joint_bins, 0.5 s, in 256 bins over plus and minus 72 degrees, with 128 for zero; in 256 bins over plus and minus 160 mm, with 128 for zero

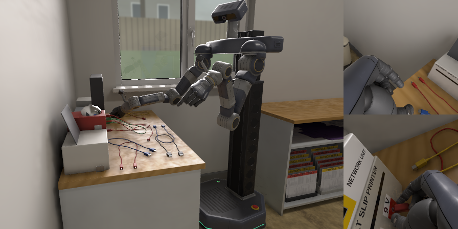R joints 32 43 -50 53 -28 -67 161, 675 -445 799, 84 -25 -49, -37 -91 -17, 6, tips 14 33 123, 16 65 126, 6 44 71, -10 40 63, -22 39 56. L joints -3 27 21 122 3 -91 47, 526 265 996, 56 -46 -68, -64 -77 -1, 19, tips 15 -23 124, 15 -71 125, 6 -43 74, -10 -40 66, -22 -39 59. Torso joints 521. Base. Camera 1009 1090 1175, -46 -86 -23, -88 47 0

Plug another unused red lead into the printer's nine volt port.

143 121 112 136 113 141 117 27 127 128 128 127 127 127 128 128 128 128 128 130 127 128 130 128 128 128 128 128 128 128 51 128 128 128 128 128 128 128 128 128 128 128 128 128 128 128 128 128 128 128
